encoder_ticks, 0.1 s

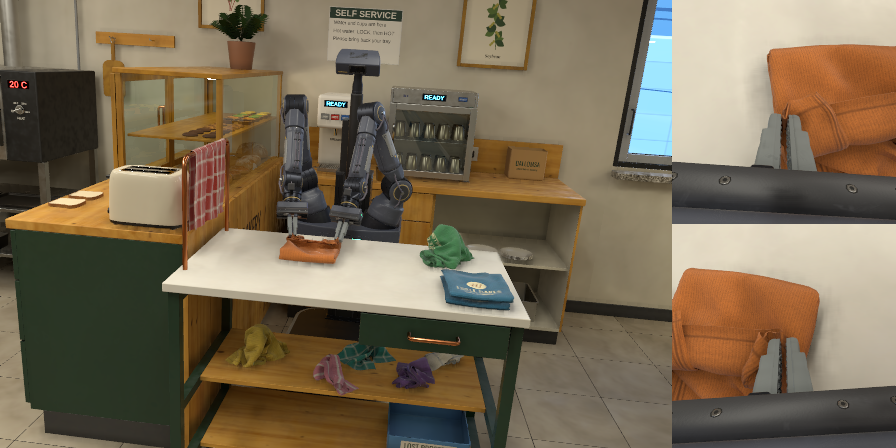R joints -37 28 -36 126 -22 -15 11, 506 -141 848, 69 19 -69, 26 -96 0, 5. L joints -65 45 -45 122 11 -11 9, 496 26 845, 70 -13 -70, -18 -98 1, 5. Torso joints 405. Base. Camera 2495 270 1452, -96 -12 -27, -14 99 6
1628,2369,1638,3487,1800,1879,2170,5,1307,2555,1533,3433,2175,1928,2146,5,405,0,0,2048

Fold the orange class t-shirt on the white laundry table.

1619,2376,1628,3493,1801,1871,2174,0,1305,2561,1534,3437,2178,1924,2149,7,405,0,0,2048
